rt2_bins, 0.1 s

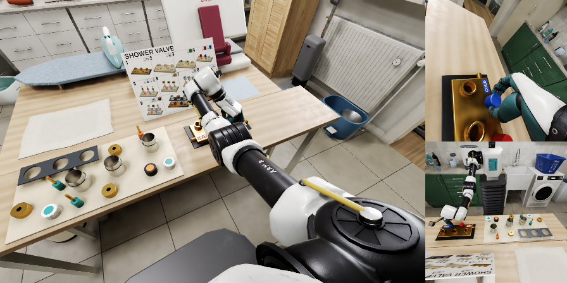R 542 -400 62, 0 0 -100, -71 -70 0, 27, tips 13 26 124, 24 67 125, 6 68 125, -10 43 56, -22 41 51. Base. Camera 83 -41 630, 54 -32 -78, -48 -88 2

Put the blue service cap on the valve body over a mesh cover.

0 128 128 128 128 128 155 160 128 125 128 128 130 128 128 130 128 128 128 128 128 128 129 128 128 128
